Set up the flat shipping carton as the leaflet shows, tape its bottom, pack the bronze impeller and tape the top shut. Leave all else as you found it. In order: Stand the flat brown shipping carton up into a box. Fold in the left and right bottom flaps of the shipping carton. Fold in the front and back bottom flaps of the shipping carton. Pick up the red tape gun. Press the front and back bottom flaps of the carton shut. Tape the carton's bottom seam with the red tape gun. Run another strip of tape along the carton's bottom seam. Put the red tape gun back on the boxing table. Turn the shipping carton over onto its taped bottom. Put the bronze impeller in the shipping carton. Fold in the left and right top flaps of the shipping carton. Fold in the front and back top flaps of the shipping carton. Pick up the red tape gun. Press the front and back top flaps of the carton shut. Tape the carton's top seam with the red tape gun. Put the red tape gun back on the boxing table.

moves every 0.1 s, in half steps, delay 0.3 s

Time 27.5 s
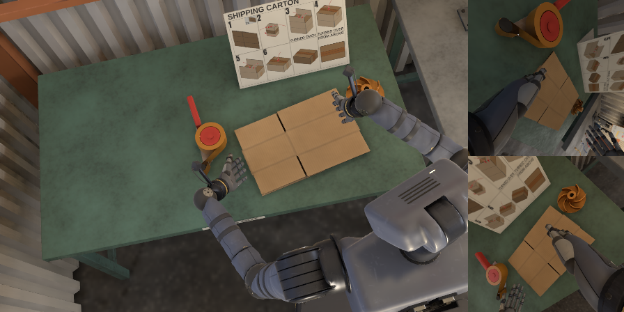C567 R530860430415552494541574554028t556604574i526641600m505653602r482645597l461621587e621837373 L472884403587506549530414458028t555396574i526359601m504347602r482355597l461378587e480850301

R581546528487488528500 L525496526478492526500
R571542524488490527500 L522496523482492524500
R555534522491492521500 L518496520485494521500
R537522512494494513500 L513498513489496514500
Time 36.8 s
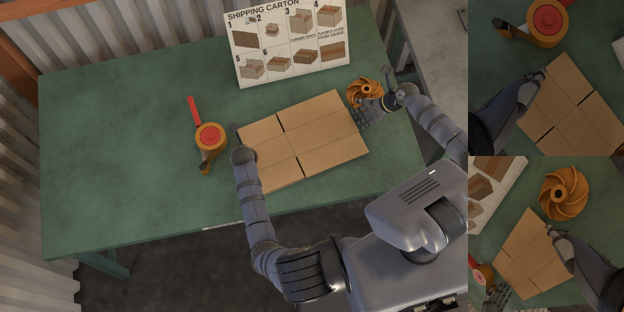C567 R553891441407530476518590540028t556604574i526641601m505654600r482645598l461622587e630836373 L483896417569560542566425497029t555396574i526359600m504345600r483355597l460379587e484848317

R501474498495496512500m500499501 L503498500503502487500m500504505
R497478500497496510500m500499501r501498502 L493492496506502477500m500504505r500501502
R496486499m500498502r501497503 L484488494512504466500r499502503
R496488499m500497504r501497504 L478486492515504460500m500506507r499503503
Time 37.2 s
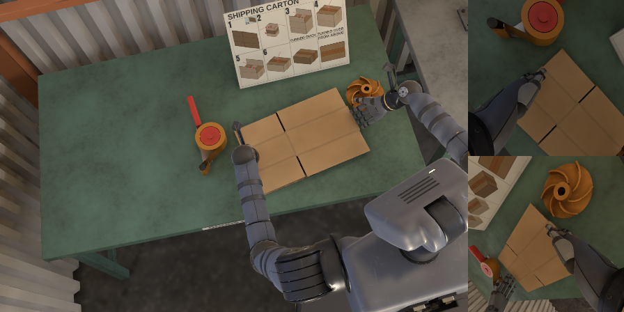C567 R553887441406523473511592538029t556604574i526641601m504656598r482646596l461622587e630836373 L485896416571559539566425495030t555396574i526359600m504344598r482353595l460378587e484848317

R494488498499500504500m500497505 L479488491514504457500r500504504
R493490499m500497505r501497504 L478490492516506456500m500507508r500502502
R493490499m500496506 L479494491516508456500m500507508r500503502l500498497
R493490499m500493509 L478498489516512456500m500508509
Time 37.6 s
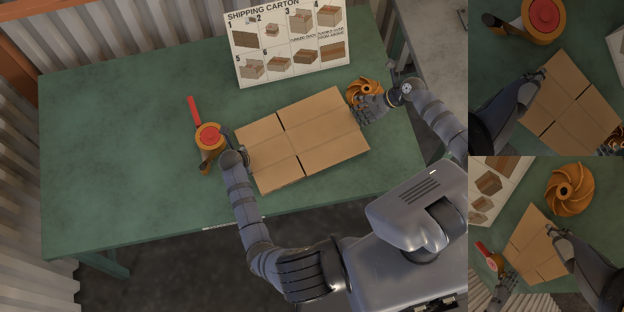C567 R554883441406519471507593537029t556604574i526641601m504657597r482646595l461622587e631836373 L481893415580544541552415489030t555396574i526359600m504343598r482354596l460378587e481848316

R491490498497498503500m500492509 L478502489517514454500r500500501
R490490500r500496504 L478504492517514454500m499508509r500498499
R490490500m501492508 L482504493518514456500m498508509r500498499
R488494498r500496504 L491502495516512461500r500500499
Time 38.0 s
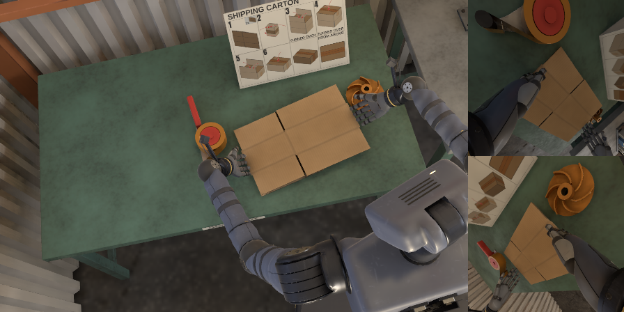C567 R554881441406519472507592537029t556604574i526641601m504657598r483646596l461622587e632836373 L475889412590519539528406480029t555396574i526359600m505345599r482358599l460378587e476845318

R490496497m501492508 L500500497513508469500r500500499
R488496495m500493508 L508498496508506478500
Lr500501500
R487498494m500493508 Lm498506506r500496495
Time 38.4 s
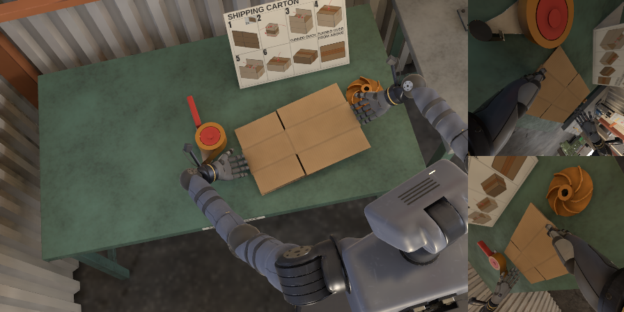C567 R554879441406520472508592537029t556604574i526641601m504656599r482645597l461622587e633835373 L468888410594493533504405470028t555396574i526359600m505347603r482356599l461378587e469837328

Rm500492509
Rm500492510 Lr500495494
R488506495498498506500m500491510 L517498501501502493500
R490514497499500504500m500490511r500496505 L517498501500500497500
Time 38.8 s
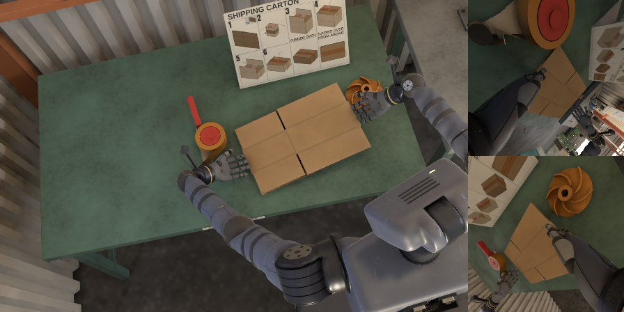C567 R554879441406520472509592537029t556604574i526641601m504656599r482645597l461622587e633835373 L467888410594488531498405468028t555396574i526359600m505347602r483360603l461378587e467833332

R493524496500500503500m500491510 L517500501499500502500r500501500
R495530496499500502500m501490510 L517500501496498505500r499497496
R497530497500500500500m501490510 L516498500496498505500m497506506
R498526499501502498500r500498502 L513498500498498506500
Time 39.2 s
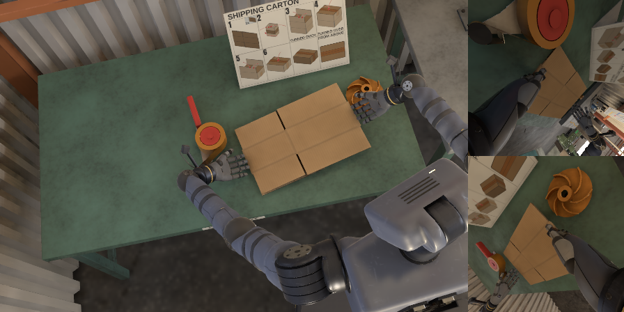C567 R554880442406521473510592538029t556604574i526641600m504655600r482644598l461622586e633835373 L467888410594490532500405469028t555396574i526359600m505347602r483358601l461378587e468835329

R498524499500502497500m500493507 L510500500496496507500m497505505
R498518499500502497500m500495505r500502498l500501499 L507498501496496507500r500497496
R498504499501502498500r500503496l499502498 L504498501498498506500m500503504r500501500
R495496496 L503496503498498506500m501502502r500497496
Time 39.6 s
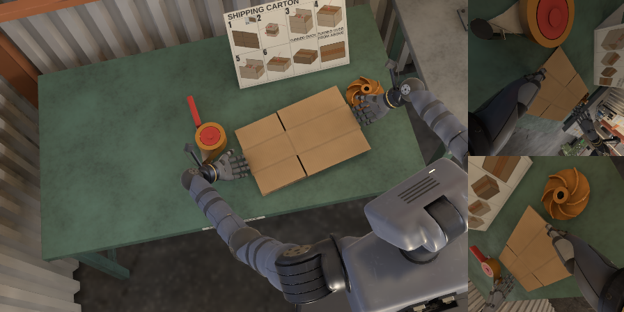C567 R555886442407525474513591539026t556604574i526641600m505650605r483642601l461622586e632836373 L469888410594498534509404472027t555396574i526359600m503349604r482358601l461378587e471840324

R488494495r500502498l499502498 L503498500499498504500
R482496493m500498502 Lm501501501
R484504494m500504496 L500500500500500500500m501499499
R491510498m500507493l500499500 Lm501496496
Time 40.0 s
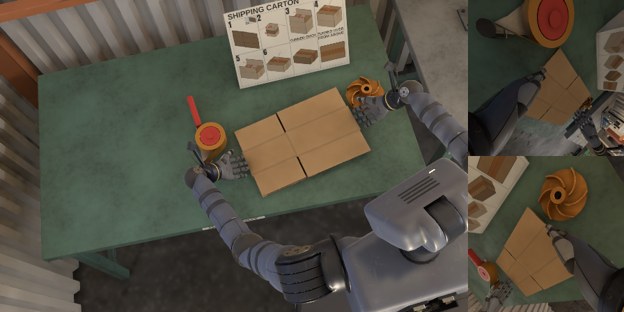C567 R555888442407527475516591539025t556604574i526641600m505648608r482644599l460623585e631836372 L470888410593506537516404475026t555396574i526359600m502352608r483360603l460378587e473842321

R497512500m500506493l500499501 Lm501497497
R500512500m500504496 L500500500m501496496
Rm500504495 L499502502m500496496
Rm500507493 Lm500495495
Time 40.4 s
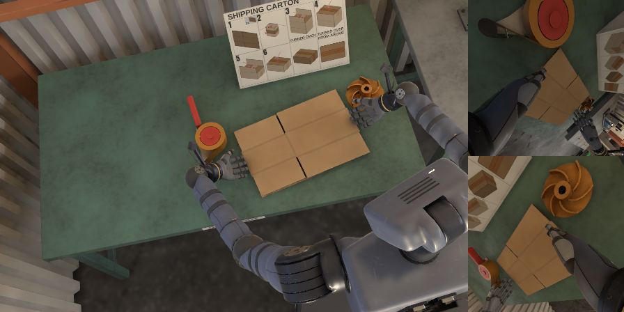C567 R551888441407526475515591539025t556604574i526641600m504648608r482645598l460624584e630837372 L470888410593507537517405475026t555396574i526359600m504352608r483358601l460378587e473843320

Rm500506494 Lm500494494
Rm499507492 Lm500495494
Rm500505494 Li500500499m500498498
hold
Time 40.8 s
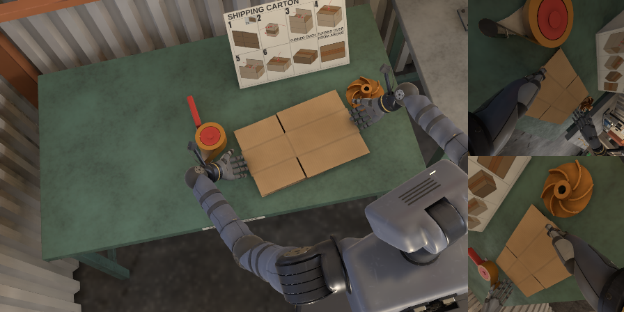C567 R551889441407527475515591539026t556604574i526641600m505649606r482645598l460623585e629837372 L470888410593507537517405475027t555396574i526359600m505350606r483358601l460378587e473843320

Rm499506492 Ll500499498
Rm499507492 L500500503i500496495m499500499
Rm499507491 Ll499498497
Lm500499498r500501500l499498497
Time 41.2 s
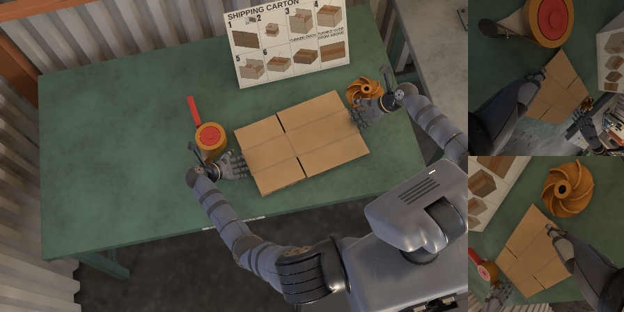C567 R551889441407526475515591539027t556604574i526641600m505651604r482645598l460623585e629837372 L470888410593507537517405475028t555396574i526361602m505346601r483358601l460378586e473843320

Rm499507491 Lm500498498r500497496
hold
Rm499507491 L502500501i501497496
L503500503m500499498
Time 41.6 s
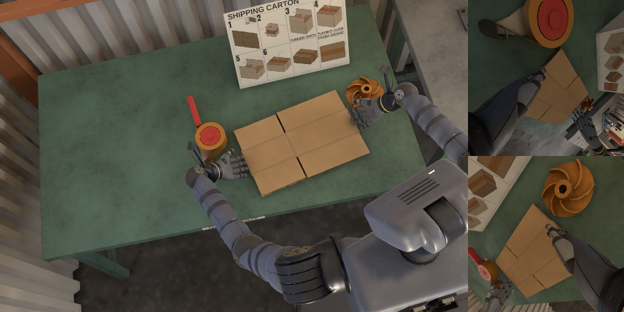C567 R551889441407526475515591539027t556604574i526641600m505652603r482645598l460623585e629837372 L470888410593507537517405475027t555396574i526360601m504348604r483359602l460379587e473842320

Rm499507491 L505500504
Rm499507490 L507498504m500501500
R504506501 L509498505m500501501
R504504501m499507491 L507500504
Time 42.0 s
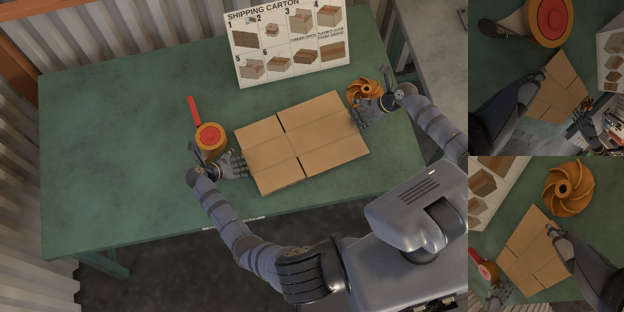C567 R551889441407526475515591539027t556604574i526641600m504652603r482645598l460623585e629837372 L470888410593507537517405475029t555396574i526359601m504346601r483358601l460379587e473843320

R504502501m498508490 L505500504
R504500501 L503500503
R504498501m498505493 L503500503r500501500
R509498502m498503496 L503500503r500497496
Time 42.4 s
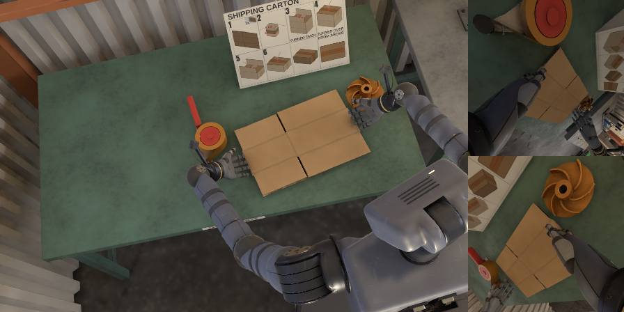C567 R551889441407526475515591540028t556604574i526641600m505654600r482645598l460623585e629837372 L471888411593507537517405475028t555396574i527359601m504346601r483358601l460379587e474843320

R512498505
R518498507m500494508 L503502500
R521500507m501493509
R518506507m501494507 L503504500r499497496
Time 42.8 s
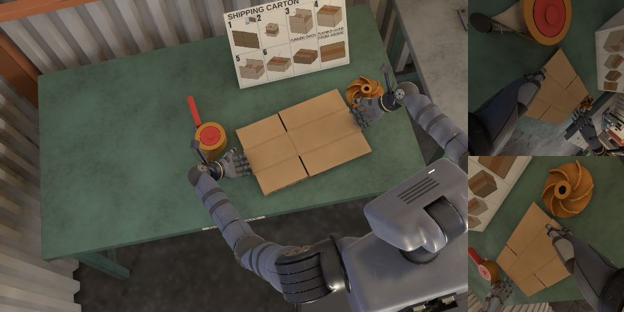C567 R552888441407526475515591539031t556604574i526641600m504660593r482645598l460623585e630837372 L472888411593507537517405475028t555396574i527359601m504346602r483360603l460379587e474843320

R510512503m501498503 Lr500501500
R502514501 L502502501r499497496
R496512499 L504502501
R493506496 L504500501
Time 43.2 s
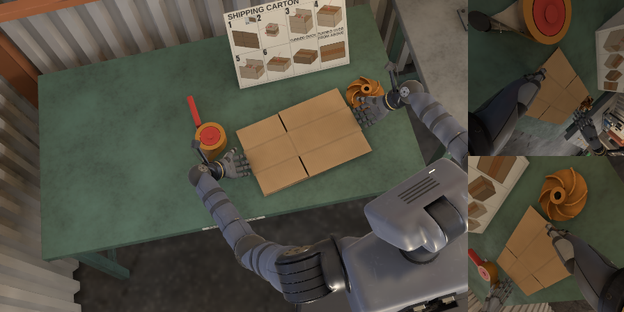C567 R556888442407526475515591539028t556604574i526641600m504654601r482645598l460623585e631836372 L473888411593507537517405475028t555396574i527359600m504346602r483358601l460379587e474843320

R491502495 L504500501
R489496494499498504500 L504500501500500497500r500497496
R493488496495496509500m499499501r500501499 L502500501501500496500r500501500
R496480499494494513500r500501499 Lm499501502r500497496
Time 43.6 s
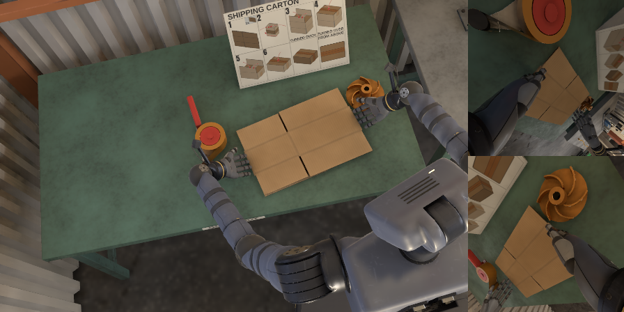C567 R555890442407526475515591539028t556604574i526641600m505654602r482645598l460623585e630837373 L473888412593507537517405475028t555396574i527359600m505346601r482358601l460379587e475843320

R496472499494494516500m499496503 L502498501502502494500m499502502
R497468497493494518500m500495505r500498501 L503498500m499502502
R495466496493494515500m500495505r500498502 L503498500504502493500m499503503
R493466496495496512500m500493508 L503500500504502493500m499504505
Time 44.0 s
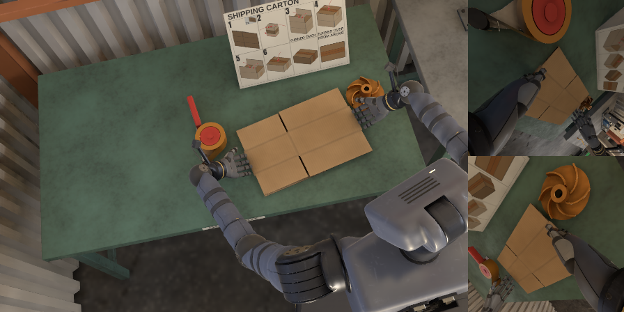C567 R555888442406522473511592538030t556604574i526641600m504657597r482648594l460623585e630836373 L473888412593506537516405475029t555396574i527359600m505345601r483360603l460378587e475843320

R491468495497498510500m500492510r501497503 L503500500502502491500m499504505
R489474494m500491511r501496504 L504500501502502491500m499505506
R489482494496496507500m500491511r501496504 Lm499506507
Rr501494506 L507500501m499507508
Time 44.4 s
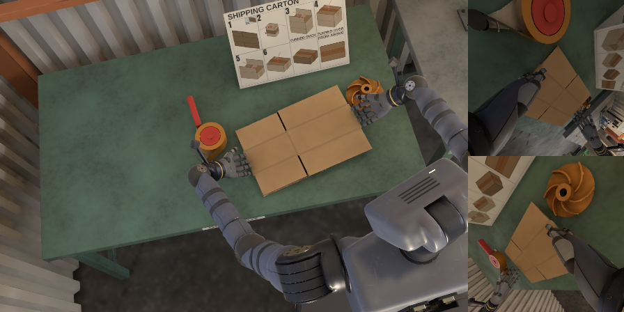C567 R555882442406515470503593536030t556604574i526641600m504658595r482648593l460623585e631836374 L473888412593504537514405474030t555396574i527359600m504344598r483358601l460378587e474843321

Rm500491511r501494507 L507500501502502494500
Rm500491511 Lm499508509
Rm500492509 Lm499507508l500498497
R487502494498500506500m500491511r500496505 L509504502501502496500m499508509
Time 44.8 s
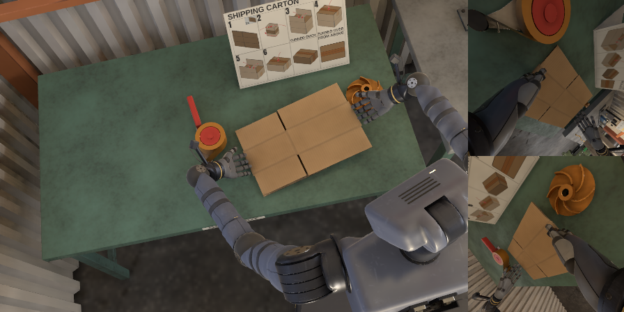C567 R556878442406514469502594535030t556604574i526641600m504657597r482646595l460623585e632835374 L472887411593503536513404474030t555396574i527359600m504344598r483358601l460378587e474843321

R487508494499500504500m500490511r500496505 L510506503497502500500
R487518494500500500500 L515506504496500507500
R487526494502502494500m500492509r500497503 L522506505494498513500
R487530494504504493500i500500499m500493508r500499501 L523508506492498519500m498506507r500501500
